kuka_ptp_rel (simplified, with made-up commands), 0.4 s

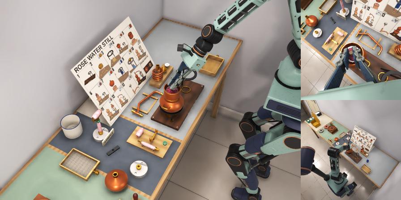R joints -29 18 -6 124 74 17 87, 492 277 215, 38 43 -82, 75 -66 0, 13. Torso joints 343. Base. Camera 108 1176 1167, 33 -59 -74, -88 -48 -1

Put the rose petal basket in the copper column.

PTP_REL {A1 0.62, A2 0.56, A3 0.71, A4 0.08, A5 1.95, A6 -0.35, A7 -2.09}
GRIP(7.3)
